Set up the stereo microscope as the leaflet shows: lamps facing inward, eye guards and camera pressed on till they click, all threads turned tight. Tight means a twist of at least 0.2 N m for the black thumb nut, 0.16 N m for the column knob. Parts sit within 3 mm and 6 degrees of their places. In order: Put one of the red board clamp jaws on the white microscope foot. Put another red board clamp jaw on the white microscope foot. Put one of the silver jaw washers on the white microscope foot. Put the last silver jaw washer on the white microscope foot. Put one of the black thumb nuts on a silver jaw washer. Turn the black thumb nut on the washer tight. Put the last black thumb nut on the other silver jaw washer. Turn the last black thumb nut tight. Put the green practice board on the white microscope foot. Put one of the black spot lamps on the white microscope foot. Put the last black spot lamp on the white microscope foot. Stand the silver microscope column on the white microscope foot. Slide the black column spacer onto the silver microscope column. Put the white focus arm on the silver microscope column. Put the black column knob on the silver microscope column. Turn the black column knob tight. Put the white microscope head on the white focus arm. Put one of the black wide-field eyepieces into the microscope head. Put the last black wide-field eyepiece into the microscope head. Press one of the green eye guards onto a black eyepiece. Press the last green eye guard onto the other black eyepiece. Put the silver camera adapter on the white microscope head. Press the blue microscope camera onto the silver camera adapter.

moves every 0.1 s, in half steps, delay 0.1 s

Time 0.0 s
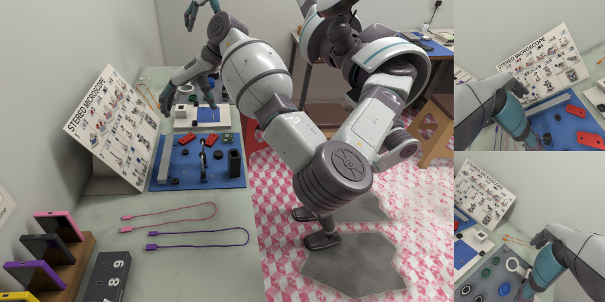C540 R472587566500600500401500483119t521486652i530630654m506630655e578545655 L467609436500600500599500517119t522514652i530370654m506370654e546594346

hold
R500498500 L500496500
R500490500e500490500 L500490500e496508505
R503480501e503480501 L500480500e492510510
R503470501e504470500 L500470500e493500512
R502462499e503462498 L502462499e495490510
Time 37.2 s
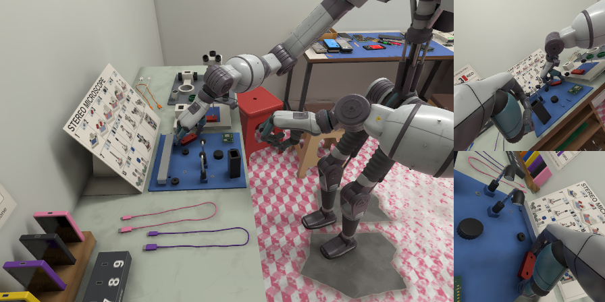C540 R457659464477595522428499431051t520509653i521607655m509554593e557622559 L528630415459591509589542482000t524452633i528435635m509445585e663586332

Rt501506500i500496500
hold
Ri500496500
Rt501506500i500501500
Ri500501500
hold
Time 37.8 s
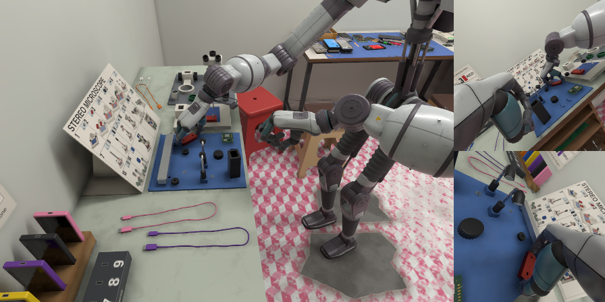C540 R457659464477595522428499431047t520511653i521604655m509554593e557622559 L528629415459591508589542482000t524452633i528435635m509445585e663586332

hold
Rt501506500
hold
Rt501503500i500499500
Rt502507500i501494500m500500498 Li500501499
Rt502513500i501489500m500499496
Rt502517499i501486499
Rm500500496
Rt502518499i501487499m500500496
Rm500500496
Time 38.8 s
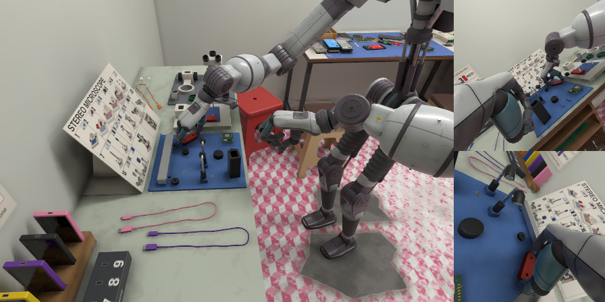C540 R457659464477595522428499431043t520513653i522599655m509554589e557622560 L528629415459591508589542482000t524452633i528435635m509445585e663586332

Rt502519499m500500496
Rm500500496
hold
Rm500500496
hold
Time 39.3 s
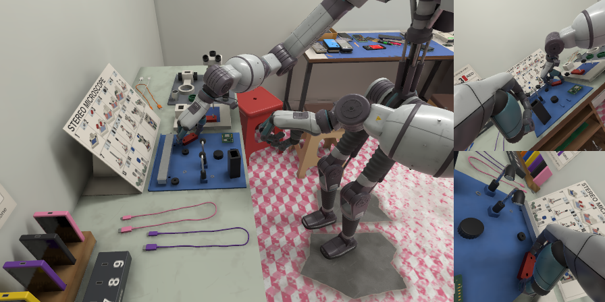C540 R457659464478595522428499431042t520514653i521599655m509554582e557622560 L528629415459591508589542482000t524452633i528435635m509445585e663586332

hold
R497502499m500502499
R497496499e495496508
R497488499498498501500
R499478503498490501500
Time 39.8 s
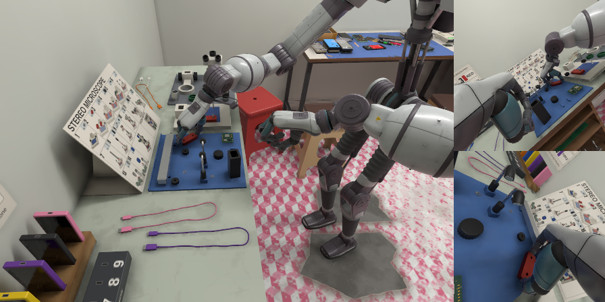C540 R457658464477595522428499431042t520515653i521600655m509556579e556621560 L528630415459591509589542482000t524452633i528435635m509445585e663586332

R505472504500480500500
R508470512502470499500
R506470517502464499500
R507472522499462498500
R507476526499462498500
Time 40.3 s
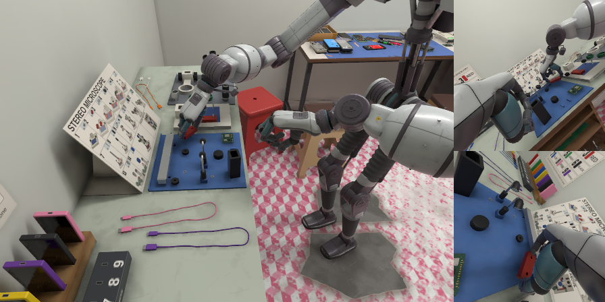C540 R458651467472595516449499414042t521515653i521600655m509556579e552615571 L528629415458591509589542482000t524452633i528435635m509445585e663586332

R508478531499460498500t501516498i502485498
R509478532499460498500
R509482532499460498500
R510486534498460497500
R508488535498460497500 Lt501498500i501502500
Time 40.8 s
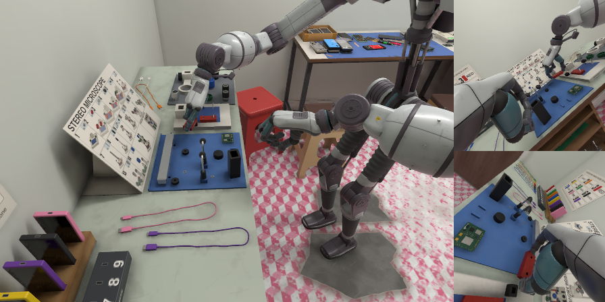C540 R460646474468595506479499402042t521516653i522600655m509556579e550606583 L528629415458591509589542482000t524452633i528435635m509445585e663586332

R508486535499460498500
R508488535501460497500 Li500502499
R509490537501460497500
R509492537501460497500 Lt500499499
R508490535499460498500
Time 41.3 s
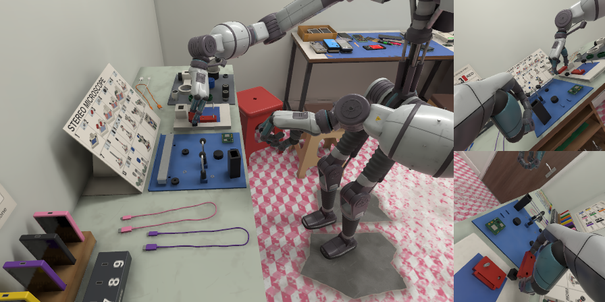C540 R463643483469595494516499401042t521516653i522600655m509556579e547598592 L528630415459591509589542482000t524451633i528435635m509445585e663586332

R507490536499462498500
R508492538501462497500 Li500501499
R509496537502460499500
R509496537502460499500
R507496536501460497500
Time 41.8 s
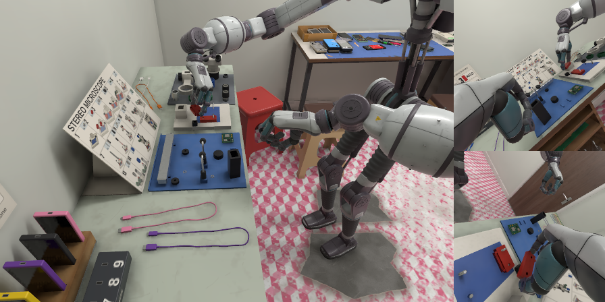C540 R465641491472595483549499413042t521516653i522600655m509556579e546593596 L528630415459591508589542482000t524452633i528435635m509445585e663586332

R507494536501460497500
R508496535502460499500t500515499
R509498537502460499500
R508498535502460499500
R507500536502460499500
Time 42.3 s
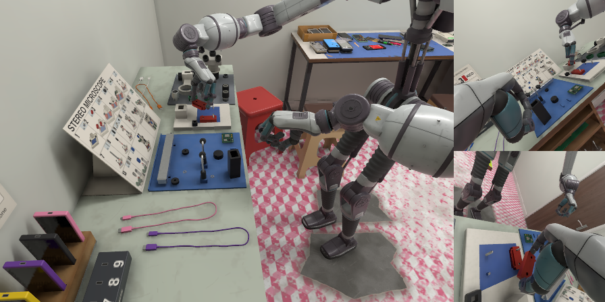C540 R468640502481595474579499439042t520515653i522600655m509556579e542590595 L528630415459591508589542482000t524452633i528435635m509445585e663586332

R508500535502460499500
R508500535502460499500
R508502535503460498500
R508502535503460498500
R508504535502460499500
